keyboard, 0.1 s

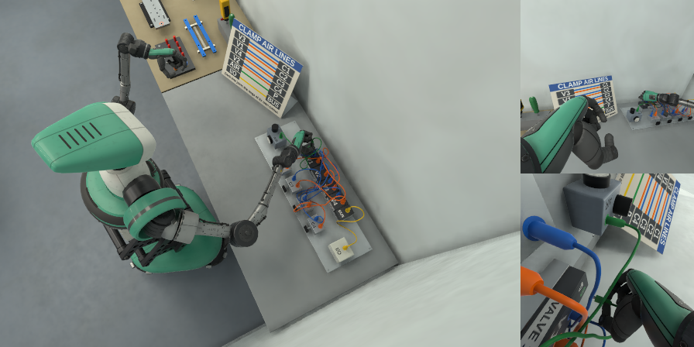R 239 1309 665, 90 40 18, -20 0 98, 1, tips 18 35 106, 19 56 108, 7 45 63, -10 43 56, -22 42 51. L -319 1102 861, 48 71 -52, -84 20 -51, 12, tips 17 -28 106, 17 -67 108, 7 -44 74, -10 -40 66, -21 -39 59. Base. Camera 1425, 0 93 37, 100 0 0

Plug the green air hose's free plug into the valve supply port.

R> a1 f2 s1 x1 L> x1
